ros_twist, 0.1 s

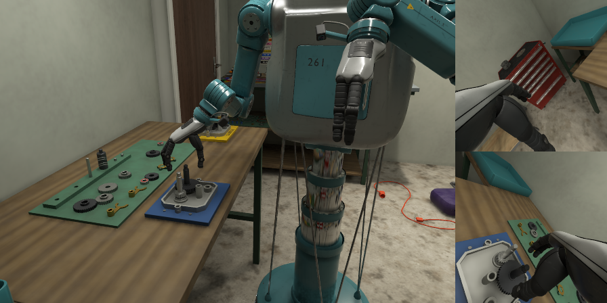R 305 -361 105, 1 -1 -100, 52 -85 2, 72, tips 15 3 125, 24 90 126, 6 91 126. L 468 66 316, 0 0 -100, -100 0 0, 96, tips 15 12 123, 21 -106 124, 4 -106 125. Base. Camera 1014 95 471, -85 -38 -37, -40 91 -2

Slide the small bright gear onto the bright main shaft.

right_twist: {linear: {x: 0.010, y: -0.162, z: 0.037}, angular: {x: 0.00, y: -0.02, z: 0.09}}
right_gripper: {position: 0.073}
right_thumb: {thumb_x: 0.000, thumb_y: 0.000, thumb_z: 0.000}
right_index: {index_x: 0.000, index_y: 0.000, index_z: 0.000}
right_middle: {middle_x: 0.000, middle_y: 0.000, middle_z: 0.000}
left_twist: {linear: {x: 0.000, y: 0.000, z: 0.000}, angular: {x: 0.00, y: 0.00, z: 0.00}}
left_gripper: {position: 0.096}
left_thumb: {thumb_x: 0.000, thumb_y: 0.000, thumb_z: 0.000}
left_index: {index_x: 0.000, index_y: 0.000, index_z: 0.000}
left_middle: {middle_x: 0.000, middle_y: 0.000, middle_z: 0.000}
cmd_vel: {linear: {x: 0.000, y: 0.000}, angular: {z: 0.00}}
